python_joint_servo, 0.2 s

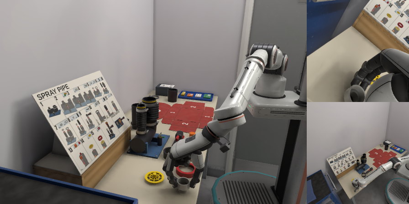R joints -62 71 46 -60 65 73, 537 655 41, 0 0 -100, 100 -10 0, 38, tips 21 37 176, 33 95 178, 9 97 177, -14 57 90, -30 56 81. Torso joints 568. Base. Camera 563 1388 586, 11 -94 -32, -99 -12 1
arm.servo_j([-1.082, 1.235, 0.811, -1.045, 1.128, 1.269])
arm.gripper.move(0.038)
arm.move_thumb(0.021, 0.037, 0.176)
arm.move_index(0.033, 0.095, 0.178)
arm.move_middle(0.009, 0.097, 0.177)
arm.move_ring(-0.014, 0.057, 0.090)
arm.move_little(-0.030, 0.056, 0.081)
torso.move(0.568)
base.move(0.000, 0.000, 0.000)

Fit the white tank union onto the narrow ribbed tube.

arm.gripper.move(0.023)
arm.move_thumb(0.026, 0.080, 0.161)
arm.move_index(0.031, 0.072, 0.171)
arm.move_middle(0.008, 0.076, 0.169)
arm.move_ring(-0.015, 0.057, 0.086)
arm.move_little(-0.029, 0.057, 0.078)
